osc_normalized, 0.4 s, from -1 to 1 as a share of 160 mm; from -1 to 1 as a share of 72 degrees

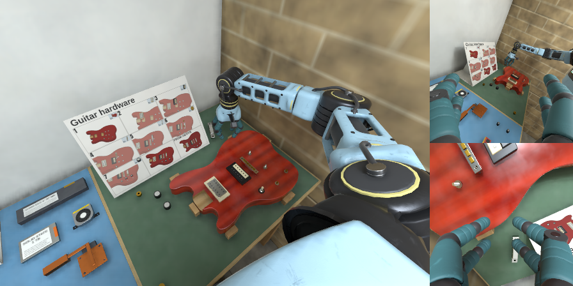R 508 -411 114, 0 0 -100, 46 89 0, 30, tips 19 -23 131, 19 23 131, -19 23 131, -19 -23 131. L 353 363 359, 36 -92 -14, -85 -38 37, 112, tips 19 66 131, 19 -66 131, -19 -66 131, -19 66 131. Base. Head -38 49. Camera 114 -48 664, 52 -40 -75, -61 -79 0

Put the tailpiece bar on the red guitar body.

[0.003, -0.004, -0.003, 0.000, 0.000, 0.000, 0.46, 0.000, 0.000, 0.000, 0.000, 0.000, 0.000, 0.000, 0.000, 0.000, 0.000, 0.000, 0.000, 0.003, -0.005, 0.001, 0.001, 0.002, 0.000, -1.00, 0.000, 0.000, 0.000, 0.000, 0.000, 0.000, 0.000, 0.000, 0.000, 0.000, 0.000, 0.000, 0.519, -0.250, 0.001, 0.000, 0.000]
